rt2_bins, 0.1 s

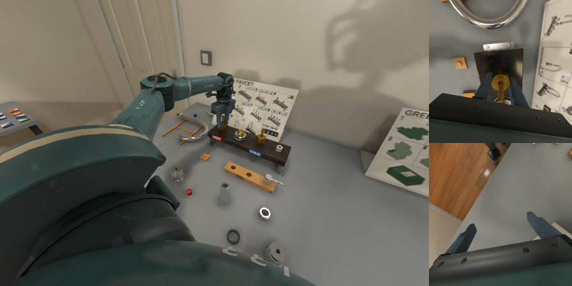R 418 -308 394, 0 1 -100, 42 91 1, 110. L 546 497 128, 0 0 -100, 100 -6 0, 36. Base. Head 47 40. Camera 87 63 534, 52 56 -64, 73 -68 0

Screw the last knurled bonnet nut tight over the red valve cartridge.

0 128 128 128 128 128 128 0 128 128 128 128 128 88 191 128 128 128 128 128
